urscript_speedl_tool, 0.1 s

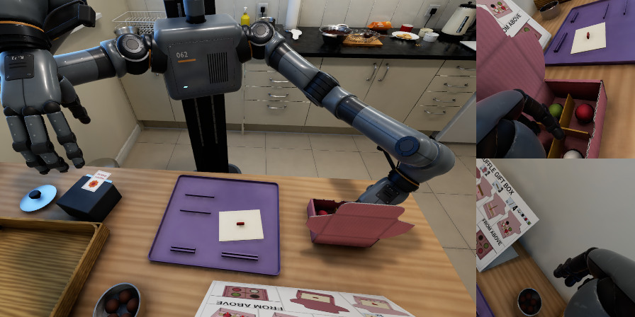R -278 242 280, 0 100 0, 27 0 -96, 96, tips 17 -13 122, 29 106 123, 6 107 125, -18 107 121. L 336 553 320, 0 98 20, 77 -13 62, 22, tips 16 -20 124, 26 -72 125, 6 -44 68, -13 -41 60. Camera 1481, 0 73 69, 100 1 0

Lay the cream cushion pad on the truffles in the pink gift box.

speedl(in_tool([0.000, 0.000, 0.000, 0.00, 0.00, 0.00]), a=5) # right
rq_move(0) # right
set_thumb([0.000, 0.000, 0.000]) # right
set_index([0.000, 0.000, 0.000]) # right
set_middle([0.000, 0.000, 0.000]) # right
set_ring([0.000, 0.000, 0.000]) # right
speedl(in_tool([0.027, 0.021, -0.096, 0.00, 0.00, 0.00]), a=5) # left
rq_move(200) # left
set_thumb([-0.001, -0.009, 0.000]) # left
set_index([0.000, 0.000, 0.000]) # left
set_middle([0.000, 0.000, 0.017]) # left
set_ring([0.000, 0.001, 0.017]) # left
